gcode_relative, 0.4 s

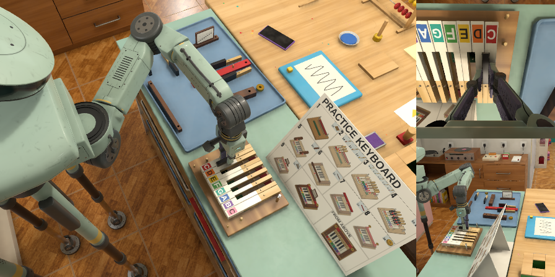R 575 -137 66, 0 0 -100, 0 100 0, 11. Base. Camera 293 -545 1012, 23 45 -86, 89 -46 0

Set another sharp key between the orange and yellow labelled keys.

G91 G1 X0.0 Y0.0 Z0.0 A0.1 B0.2 C0.0 S26.1
